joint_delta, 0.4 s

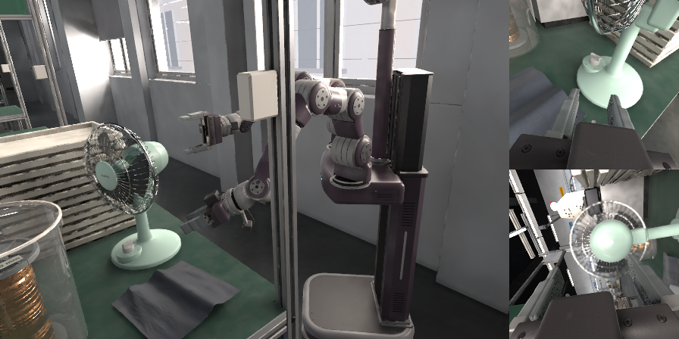R joints -39 25 37 58 156 33 -70, 572 283 310, 63 78 0, 0 0 -100, 94. L joints 50 16 47 83 114 44 -145, 509 497 121, 90 7 -44, 8 -100 0, 42. Torso joints 588. Camera 178 1263 563, 17 -92 -34, -98 -16 -6

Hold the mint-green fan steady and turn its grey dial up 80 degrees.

R501495497499493491508500 L499493495503492496512500 T459
